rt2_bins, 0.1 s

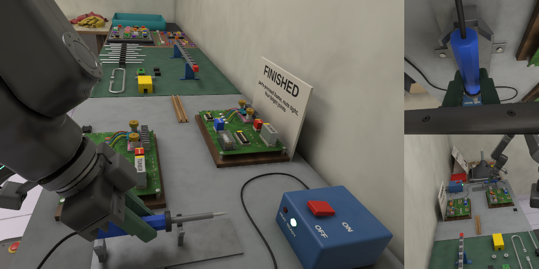R 524 -87 58, 53 19 -83, -33 94 0, 20. Base. Camera 613 -329 361, -7 86 -51, 99 12 7

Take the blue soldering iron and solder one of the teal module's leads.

0 124 131 143 126 132 134 255 128 128 128
